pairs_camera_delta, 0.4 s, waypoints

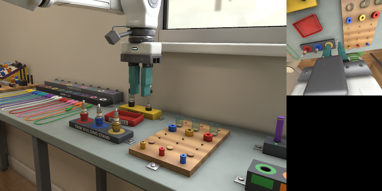R -8 -13 587, -2 98 22, 80 15 -58, 25. Base. Camera 246, 2 -97 -23

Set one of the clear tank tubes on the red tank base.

position x=+89 y=+16 z=+30 rotation rx=+0.0 ry=+0.0 rz=+0.1 grip=+10 | base forward=+0 left=+0 turn_left=+0.0
